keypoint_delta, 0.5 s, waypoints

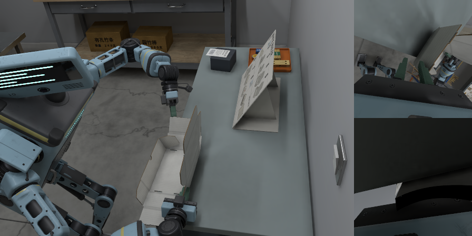R -72 993 821, 22 20 96, -97 -3 23, 3. L -111 960 1175, 4 75 -66, 14 -66 -74, 29. Base. Camera 1832, -6 62 78, 99 10 0

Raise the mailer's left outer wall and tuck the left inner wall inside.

R500500501495499502503500500 L461494460604477499475528522 B500500500
